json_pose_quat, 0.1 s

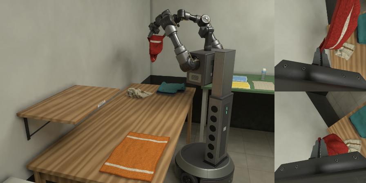R 610 -101 570, 65 0 -76, -76 0 -65, 4. L 611 138 571, 64 0 -77, -77 0 -64, 4. Base. Camera -1031 1847 765, 70 -65 -31, -69 -73 -2
{"right": {"position": [0.610, -0.101, 0.570], "rotation": [0.244, -0.665, 0.664, -0.242], "gripper": 0.004}, "left": {"position": [0.611, 0.138, 0.571], "rotation": [0.244, -0.663, 0.665, -0.241], "gripper": 0.004}, "base": [0.000, 0.000, 0.000]}

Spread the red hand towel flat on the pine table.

{"right": {"position": [0.612, -0.100, 0.569], "rotation": [0.243, -0.665, 0.663, -0.243], "gripper": 0.002}, "left": {"position": [0.612, 0.140, 0.570], "rotation": [0.243, -0.664, 0.665, -0.241], "gripper": 0.003}}
